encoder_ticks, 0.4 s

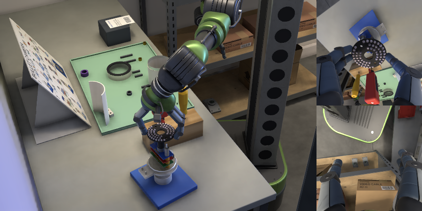R joints 20 -11 38 -22 -58 -30, 116 -245 656, 6 15 -99, 91 40 12, 126, tips 0 -75 146, 12 74 147, -12 74 147. L joints 69 26 74 38 -89 108, 341 721 1058, -1 -1 -100, 99 -11 -1, 73, tips 0 45 144, 12 -44 145, -12 -45 146. Torso joints 839. Base. Camera 298 1639 1902, 4 -77 -63, -100 -1 -4
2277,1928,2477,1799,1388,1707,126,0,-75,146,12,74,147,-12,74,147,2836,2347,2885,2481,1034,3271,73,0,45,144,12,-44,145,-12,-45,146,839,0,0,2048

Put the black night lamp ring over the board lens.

2278,1929,2477,1798,1388,1706,126,0,-75,146,12,74,147,-12,74,147,2840,2377,2824,2483,1047,3264,58,0,38,143,12,-38,144,-12,-39,146,839,0,0,2048
